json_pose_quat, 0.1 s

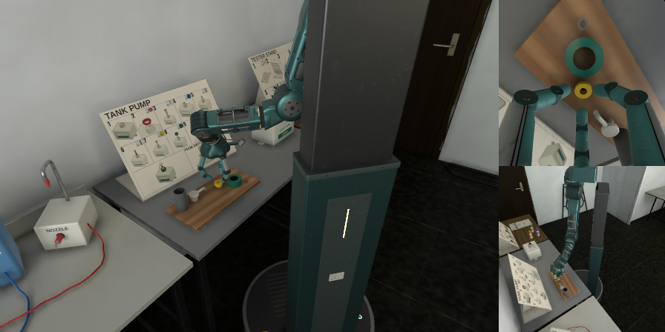R 196 295 55, 1 0 -100, -87 50 -1, 39, tips 0 -28 153, 24 14 152, -24 14 152. Base. Camera -737 350 692, 83 -15 -54, -20 -98 -3
{"arm": {"position": [0.196, 0.295, 0.055], "rotation": [0.002, -0.501, 0.866, -0.002], "gripper": 0.039, "thumb": [0.000, -0.028, 0.153], "index": [0.024, 0.014, 0.152], "middle": [-0.024, 0.014, 0.152]}, "base": [0.000, 0.000, 0.000]}

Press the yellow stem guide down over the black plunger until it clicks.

{"arm": {"position": [0.194, 0.296, 0.053], "rotation": [0.000, -0.499, 0.867, 0.001], "middle": [-0.025, 0.014, 0.152]}, "base": [0.000, 0.000, -0.001]}
